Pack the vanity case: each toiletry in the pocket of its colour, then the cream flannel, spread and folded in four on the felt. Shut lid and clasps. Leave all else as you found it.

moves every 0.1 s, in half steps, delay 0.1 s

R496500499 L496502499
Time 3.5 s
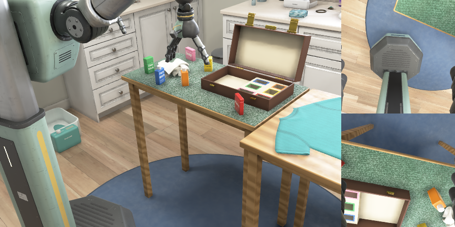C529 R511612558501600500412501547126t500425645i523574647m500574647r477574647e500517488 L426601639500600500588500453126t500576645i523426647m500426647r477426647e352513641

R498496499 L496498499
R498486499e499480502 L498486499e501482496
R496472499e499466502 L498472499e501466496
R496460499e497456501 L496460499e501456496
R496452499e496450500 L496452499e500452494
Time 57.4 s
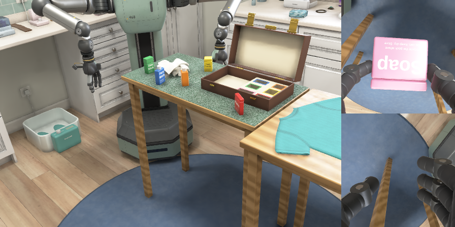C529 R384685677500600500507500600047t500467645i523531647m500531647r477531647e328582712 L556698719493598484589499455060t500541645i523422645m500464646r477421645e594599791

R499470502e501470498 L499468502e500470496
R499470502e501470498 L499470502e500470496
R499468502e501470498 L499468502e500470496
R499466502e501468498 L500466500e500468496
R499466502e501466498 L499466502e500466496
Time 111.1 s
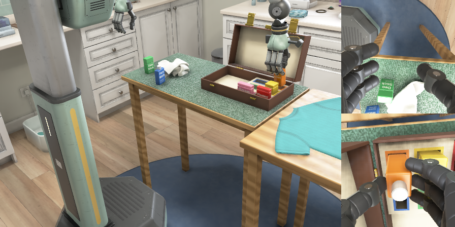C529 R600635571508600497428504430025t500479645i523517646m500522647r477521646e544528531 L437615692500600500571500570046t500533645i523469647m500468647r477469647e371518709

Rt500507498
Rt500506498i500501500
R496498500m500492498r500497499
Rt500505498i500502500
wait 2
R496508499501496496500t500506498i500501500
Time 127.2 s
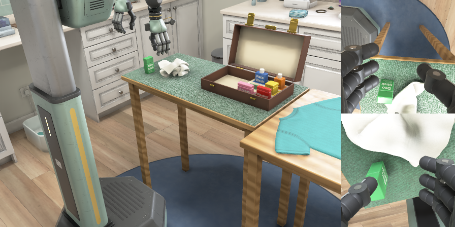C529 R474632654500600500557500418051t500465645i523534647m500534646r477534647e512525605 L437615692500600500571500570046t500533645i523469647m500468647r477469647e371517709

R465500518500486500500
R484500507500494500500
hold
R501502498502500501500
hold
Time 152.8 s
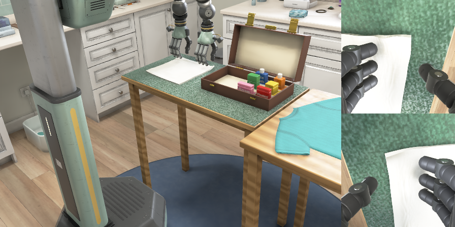C529 R537652657500600500428500431050t500465645i523533647m500533647r477533647e521543595 L506652690500600500573500569050t500535645i523467647m500467647r477467647e442543678

R498532499t500505500i500495500m500495500r500495500 L498532499501502498500t500495500i500505500m500505500r500505500
R496532499t500505500i500495500 L498534499m500505500r500505500
R496522500t500506500i500495500m500495500r500495500 L496524499t500495500i500505500m500505500r500505500e507526488
R494512498t500506500i500495500m500495500r500495500 L495512496t500495500i500505500m500505500r500505500
R495506496t500506500i500495500m500495500r500495500 Lt500495500m500505500r500505500
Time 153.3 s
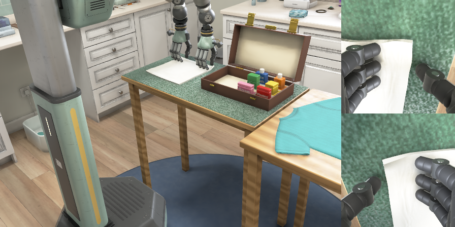C529 R537658657500600500427500432038t500472645i523527647m500528647r477528647e519547597 L505658690500600500573500568039t500530645i523473646m500473647r477473647e442548676

R495508496t500506500i500495500m500495500r500495500 L494510498t500495500i500505500m500505500r500505500
R497508497t500506500i500495500m500495500r500495500 L494508498t500495500i500505500m500505500r500505500
R495506496t500506500i500495500m500495500r500495500 L494508498t500495500m500505500r500505500
R495506496t500506500i500495500m500495500r500495500 L494508498t500495500i500504500m500505500r500505500
R495506496t500506500i500495500m500495500r500495500 L496508499t500495500i500504500
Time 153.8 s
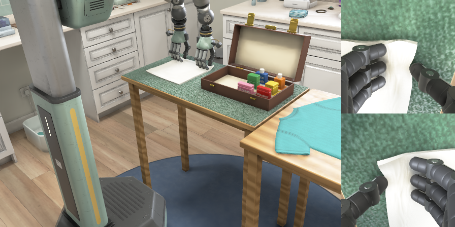C529 R536658656500600500427500432024t500480645i523521646m500522646r477521647e519547596 L504658689500600499573500568026t500523645i523478646m500479646r477479646e441548677

Rt500506500i500496500m500495500r500495500 L496508499t500496500i500504500m500504500r500504500
R497506497t500506499i500496500m500495500r500495500 L495508496t500496500m500504500r500504500
R495506496t500506500i500496500m500495500r500495500 L495508496t500496500i500504500m500504500r500504500
R495506496t500505500i500496500m500495500r500495500 L494508498t500496500m500504500r500504500
R495506496t500505500i500496500m500495500r500495500 L494508498t500496500i500503501m500504501r500504501
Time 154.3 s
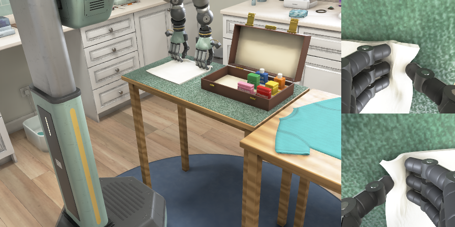C529 R535658655500600500427500432012t500487645i523516646m500516647r477516647e521546595 L503658688500600500573500568016t500517645i523483646m500484646r477484646e440547679

R495506496t500506500i500496501m500495500r500495500 L495508496t500496500i500503501
Rt500506500i500496501m500495500r500495500 L495508496t500495500i500503501m500504501r500504501
R496506499t500507499i500496500m500495500r500495500 Lt500495500i500504500m500505500r500505500
Rt500507499i500495500m500494500r500494500 Lt500495500i500504500m500505500r500505500
Rt500505499i500494500m500494500r500494500 Lt500493499i500504500m500505500r500506500
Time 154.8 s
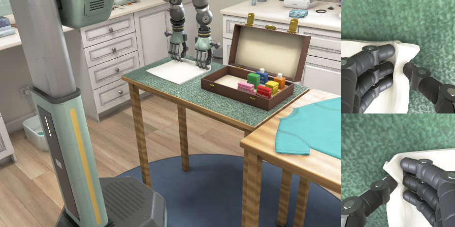C529 R534658654500600500427500432004t500491646i523511647m500512647r477511647e521546594 L502658688500600500573500568009t500514646i523488646m500488647r477488647e440547679

R500508500t500503499m500498500r500494500 Lt500493499i500504500m500500499
Ri500494499m500499499r500493499 Lt500493499i500505500m500499499r500501499
R498498499t500503498i500493499r500492499 L498500499t500493499i500505500m500499500r500501499
R495484496r500497499 L493484495t500493499i500505500
R489464489i500494500 L487466490t500493499i500505500m500500501
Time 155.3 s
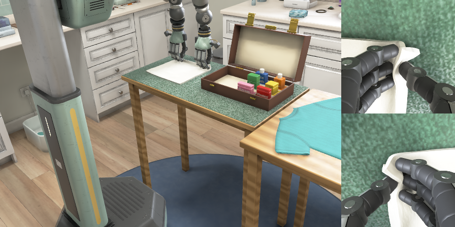C529 R534657654500600500427500431004t500491646i523504647m500513647r477505648e523545593 L502656687500600500573500568005t500509646i523493647m500486647r477490647e439546681

R482446480t500508497i500498499m500495498r500496498 L479448483t500493499i500505500m500501500
R473444470t500515493i500495497m500491497r500491497 L472444474i500506500
R465450464t500522488i500492495m500487495r500488495 L465448469t500493497i500503499m500506498r500503499
R461460458t500523487i500491495r500489494e525464471 L459460462t500485492i500506496m500511496r500508497
R456472454i500493496r500490495e522470472 L453474457t500478487i500509494m500516494r500512495
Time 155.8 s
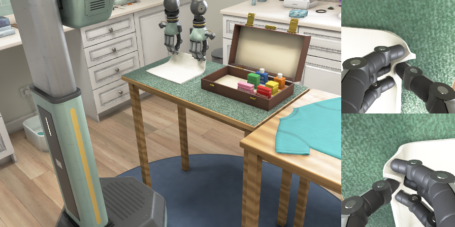C529 R526643647500600501427501432002t500493645i523499644m500513647r477501646e531534583 L494643680501600500573499568003t500505646i523499646m500485648r477491646e430535691

R453492451m500486495e517484473 L448492453t500478487r500511496
R450510448t500521488r500492496 L446508452
R454524449 L450524454
R458536453 L454536460499498502500i500501500m500517494
R464542460i500498499 L458542464
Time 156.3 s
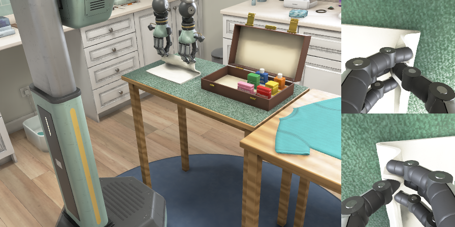C529 R513645635500600501427501431002t500494645i523496643m500513647r477501645e535535577 L481645667501600500573499568001t500503645i523507641m500484648r477494646e424537695

R470542468 L466542471
R478540474 L473540481
R484534481 L480534485
R491524486 L486524492
R497512492 L493512497
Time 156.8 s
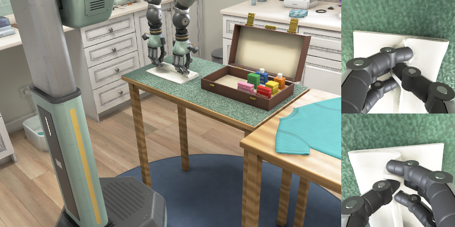C529 R507653629500600500427500431002t500494645i523496643m500513647r477501645e535541576 L476653662501600500573500569001t500503645i523507642m500484648r477494646e423543695

hold
hold
hold
R500504496t500516490i500501500m500489495r500495497 L494504500t500485490i500497501m500514495r500505497
R497504492t500501496i500513503m500498498r500508500 L492504499t500501497i500484504m500504498r500495500
R497504492t500485500i500525504m500508500r500516501 L493504497t500517500i500474505m500494499r500485501
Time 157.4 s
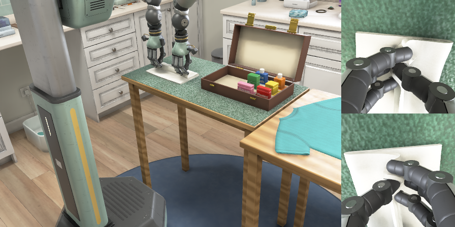C529 R506653628500600500427500431002t500494645i523498643m500514647r477502645e535541575 L475653661501600500573500569002t500504644i523503643m500484648r477493645e423543695

R497502492t500480500i500522503m500511500r500522501 L491502496t500522501i500472504m500491499r500484501e504486500
R493490491t500478501i500518502m500512500r500521501 L490490492t500523501m500489500r500484501e501482503
R489474489t500487501i500511501m500507500r500512501 L491472490t500514500m500494500r500491500
R484458485t500495500i500506500m500503500r500505500 L486458486r500496500
R483448484i500503500 L483448483t500502500
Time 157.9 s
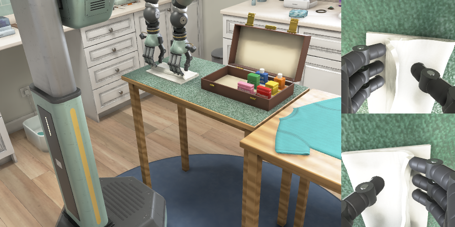C529 R504648626500600500427500432035t500473645i523524647m500525647r477525647e536538573 L472648659500600500573500569034t500527645i523476647m500475647r477475646e422539696

R484454485e505464493 L484452485
R488466487e505470493 L487466488
R492484493e504478495 L494484493
Re499494502
hold
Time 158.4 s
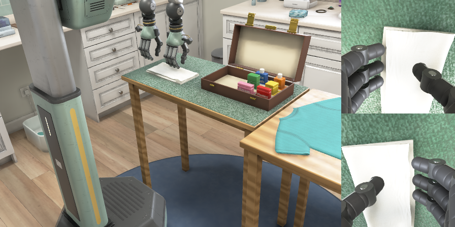C529 R501640623500600500427500432034t500473645i523525647m500525647r477525646e537532572 L470640657500600500573500569035t500527645i523475647m500475647r477475646e420534698

hold
hold
R498500499
hold
R497500501
hold
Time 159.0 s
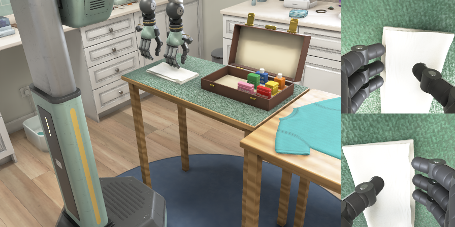C529 R501640624500600500427500432034t500473645i523525647m500525647r477525646e537532572 L470640657500600500573500569035t500527645i523475647m500475647r477475646e420534698

hold
hold
R503502499500484500500t500496500i500504500m500503500r500504500 L491496505
R506504500500466500500t500493500i500507500m500506500r500506500 L483490515
R508506501500452500500t500494500r500506500 L472482526
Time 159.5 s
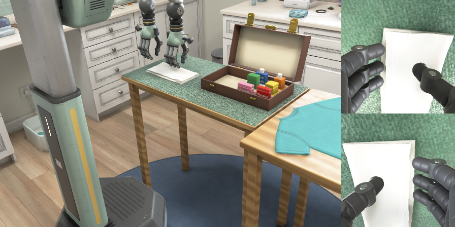C529 R502640624500600500436500423039t500471645i523528647m500528647r477528646e537532572 L468639659500600500573500569035t500527645i523475647m500475647r477475646e418533699

R510506502500444500500 L464476535
R509506504500440500500 L454470544
R510506502500438500500e497478507 L448464550500498500500
R512506503500438500500e497478507 L448464550
R512506503502438501500e499480502 L449464551
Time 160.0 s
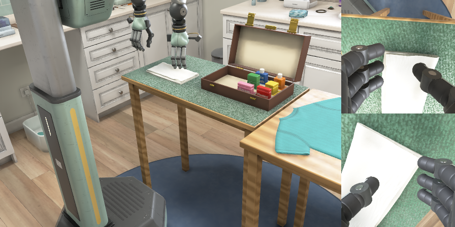C529 R505642625500600499488500401046t500467645i523532647m500531647r477532646e536529574 L456630671501600500572500569035t500527645i523475647m500475647r477475646e401526706

R510506502502440501500 L449464551
R513508501500440500500 L450464549e429466510
R512508503500440500500e499496502 L449464551499498502500
R510508502500440500500e505508493 L450466549
R513520501502440501500e501508498 L457470543502498501500
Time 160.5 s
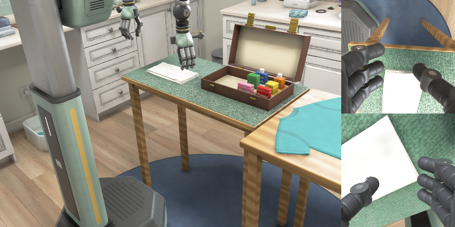C529 R509643626500600500544500410046t500467645i523532647m500531647r477532646e536528574 L442620686500600499572500570035t500527645i523475647m500475647r477475646e380519709

R511532500502444501500e499516502 L465474533
R504536500500464500500e499532502 L473484524
R503532499501486498500e499530502 L485490516
R501520498503496499500 L493496506
hold
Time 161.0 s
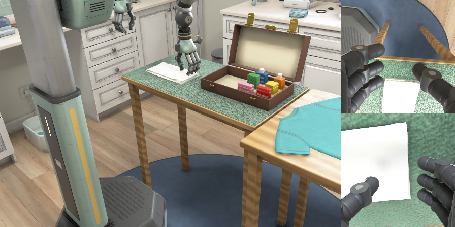C529 R510651626500600500568500427046t500467645i523532647m500531647r477532646e536534574 L436615692500600500571500570035t500527645i523475647m500475647r477475646e370518709

hold
hold
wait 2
R501502498
L501502496
R501502496
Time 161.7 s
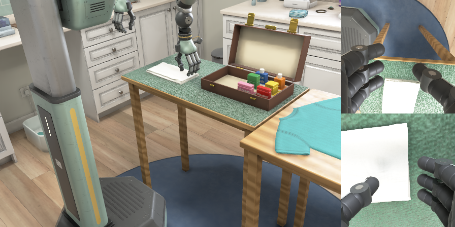C529 R510651626500600500568500427046t500467645i523532647m500531647r477532646e536534574 L437615692500600500571500570035t500527645i523475647m500475647r477475646e371518709

hold
hold
hold
R497520503t500503500i500496500m500496500r500497500
R497538507t500505500i500495500m500495500r500495500
R499538504i500495500m500495500
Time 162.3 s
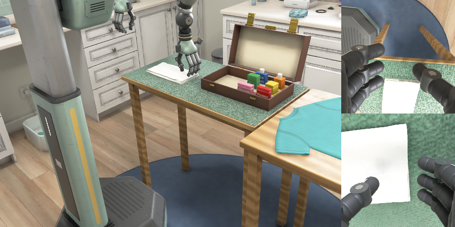C529 R510654627500600500568500427044t500468645i523530647m500530647r477531646e535537575 L437615692500600500571500570035t500527645i523475647m500475647r477475646e371518709

R499528502500500500500t500505500i500495500m500495500r500495500
R497516501t500505500i500495500m500495500r500495500
R496506500t500505500i500495500m500495500r500495500
R497506501t500504500i500495500m500495500r500495500
R497506501t500504500i500495500m500495500r500495500
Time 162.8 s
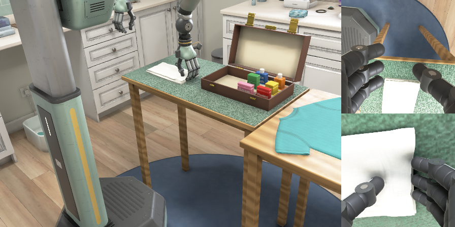C529 R510658628500600501568501427030t500475645i523523647m500523647r477523646e534539577 L437615692500600500571500570035t500527645i523475647m500475647r477475646e371518709

R497506501t500504500i500495500m500495500r500495500
R497506501t500504501i500495500m500495500r500495500
R497504501i500495500m500495500r500495500
R498504499t500503501i500495500m500495500r500495500
R497506501t500504501i500495500m500494500r500495500
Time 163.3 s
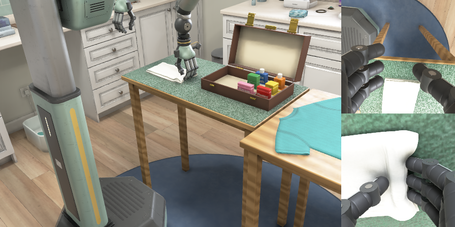C529 R509658629500600501568501427018t500480645i523516647m500516647r477517647e534540578 L437615692500600500571500570035t500527645i523475647m500475647r477475646e371518709

R496506500t500504500i500495500m500494500r500495500
R496506500t500504500i500494500m500494500r500495500
R497506501t500504500i500494500m500493499r500495500
R498506499t500504501i500494500m500492499r500495500
Rt500499500i500494499m500496498r500494499
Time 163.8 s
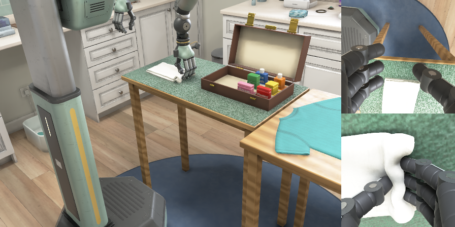C529 R508658630500600500568500427010t500485645i523510647m500512648r477511647e533540579 L437615692500600500571500570035t500527645i523475647m500475647r477475646e371518709

Ri500493499m500496498r500494499
Ri500493499r500494499
Ri500494499r500494499
R496494500i500494499r500494500
R492478503i500497498r500499499
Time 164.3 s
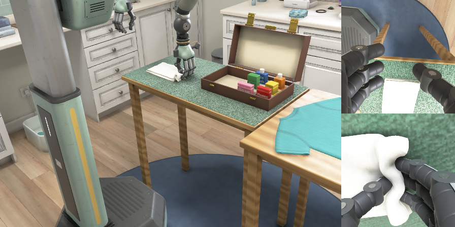C529 R508658630500600500568500427010t500484644i523504647m500512648r477505647e533539579 L437615692500600500571500570035t500527645i523475647m500475647r477475646e371518709

R487462510t500509497i500494497m500492497r500496498
R483450515t500518492i500491495m500488495r500492495
R477448521t500522490i500489495m500486494r500490495
R472452527
R463464533t500518492e479474537
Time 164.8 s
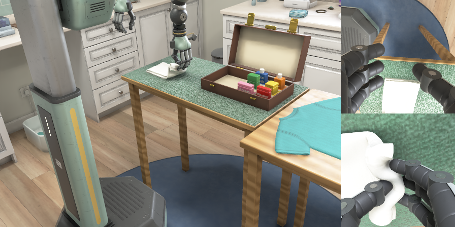C529 R503646635500600500568500427006t500487643i523498644m500511647r477500645e532532582 L437615692500600500571500570035t500527645i523475647m500475647r477475646e371518709

R458474539i500494497e473478545
R454492544
R454508544
R458522541
R462532536
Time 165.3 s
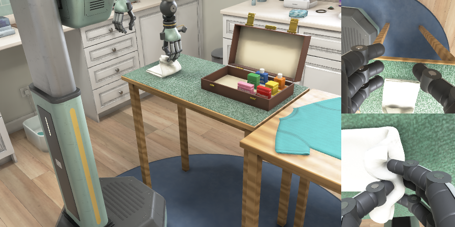C529 R492642647500600500568500427006t500487643i523497644m500511648r477500645e522533595 L437615692500600500571500570035t500527645i523475647m500475647r477475646e371517709

R467536528
R474536522
R481532516
R487528512
R493518506
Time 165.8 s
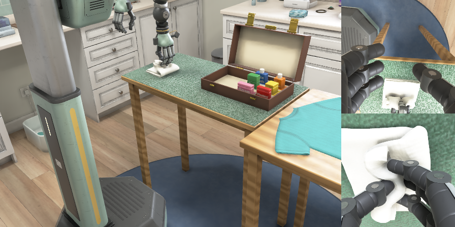C529 R484651654500600500568500427006t500487643i523497644m500511648r477500645e515540602 L437615692500600500571500570035t500527645i523475647m500475647r477475646e371517709

hold
hold
R499500497
R491500505
R484502513
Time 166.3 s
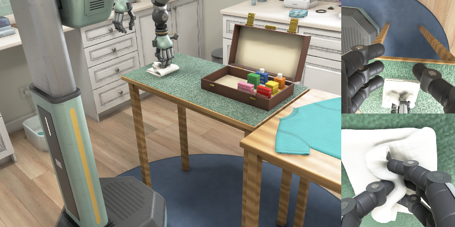C529 R483653656500600500568500427006t500488643i523497644m500511648r477500645e514541603 L437615692500600500571500570035t500527645i523475647m500475647r477475646e371517709

R481502516
R483502515
R491502507
hold
R499500497
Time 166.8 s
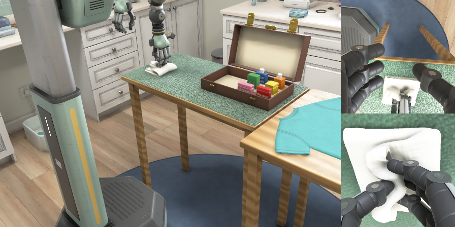C529 R480653659500600500568500427006t500488643i523497644m500511648r477500645e510541606 L437615692500600500571500570035t500527645i523475647m500475647r477475646e371517709

hold
hold
R498502499t500509495i500503499m500493496r500502499
R497502503t500494500i500514502m500506499r500515502
R495502502t500484502i500527503m500514499r500520502
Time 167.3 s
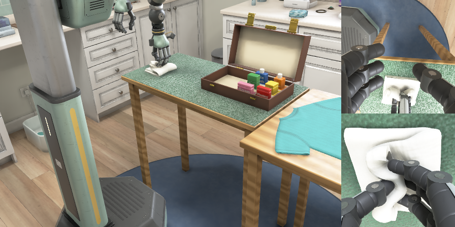C529 R479653660500600500568500427008t500487643i523501644m500514647r477503645e510542606 L437615692500600500571500570035t500527645i523475647m500475647r477475646e371517709

R495502502t500482502i500525502m500515499r500526502
R493500508t500485502i500518501m500513500r500518501
R487500512t500492500i500511500m500506500
R479500520t500497500
R475500524i500503500r500501500
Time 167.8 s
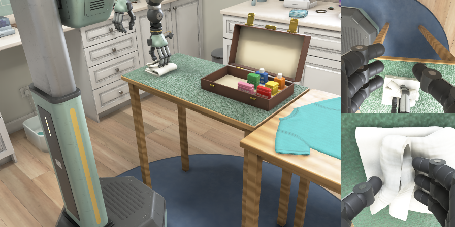C529 R476653663500600500568500427040t500470645i523527647m500528647r477528647e506542609 L437615692500600500571500570035t500527645i523475647m500475647r477475646e371517709

R472500526
R472498526
R472490526
R475480524
R480464518
